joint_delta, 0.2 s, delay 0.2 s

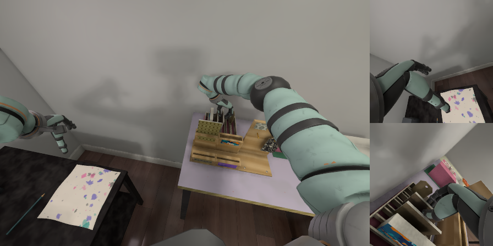R joints 94 43 -117 47 -120 112 -78, 582 -402 93, -3 -6 -100, -48 -88 6, 15, tips 13 26 105, 17 53 105, 3 52 105. L joints 67 71 -50 120 85 -95 93, 514 223 213, 0 0 -100, -100 0 0, 81, tips 13 10 103, 18 -89 104, 3 -89 105. Torso joints 234. Base. Camera 147 -27 577, 65 -25 -72, -31 -95 4

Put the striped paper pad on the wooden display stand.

R500500500500500500500489t500506500i500495500m500494500
